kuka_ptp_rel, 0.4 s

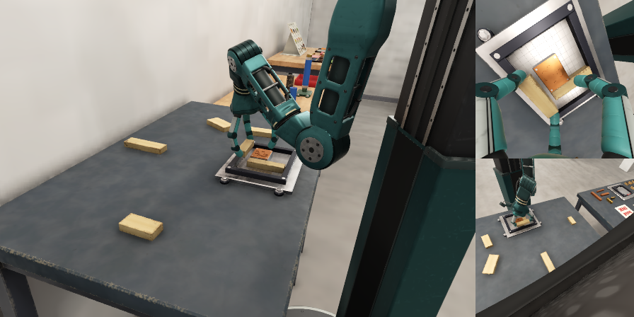R joints 41 -1 131 -29 -108 -161, 227 -210 65, -24 10 -97, -17 98 14, 90, tips 0 -61 152, 38 22 152, -47 27 153. Torso joints 723. Camera 283 598 411, -1 -90 -44, -100 -1 5

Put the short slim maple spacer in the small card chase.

PTP_REL {A1 0.81, A2 -0.42, A3 0.05, A4 0.29, A5 0.64, A6 -0.20}
GRIP(74.8)
SET_thumb({thumb_x 0.0, thumb_y -3.0, thumb_z 0.0})
SET_index({index_x 3.9, index_y 2.1, index_z 0.1})
SET_middle({middle_x -3.6, middle_y 1.8, middle_z -0.2})
